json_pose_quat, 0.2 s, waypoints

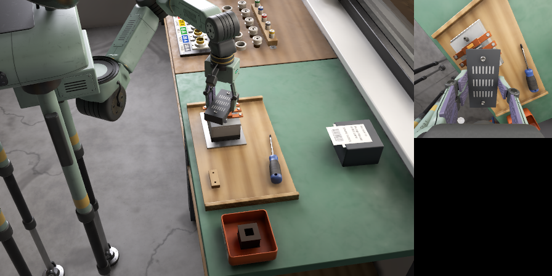R 558 -104 156, 0 0 -100, 74 -67 0, 57. Base. Camera 219 -1094 1012, 20 69 -69, 96 -30 -1
{"arm": {"position": [0.558, -0.104, 0.156], "rotation": [0.001, 0.913, 0.407, 0.001], "gripper": 0.057}, "base": [0.000, 0.000, 0.000]}

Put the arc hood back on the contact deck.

{"arm": {"position": [0.568, -0.079, 0.150], "rotation": [0.003, 0.836, 0.549, 0.003], "gripper": 0.053}}
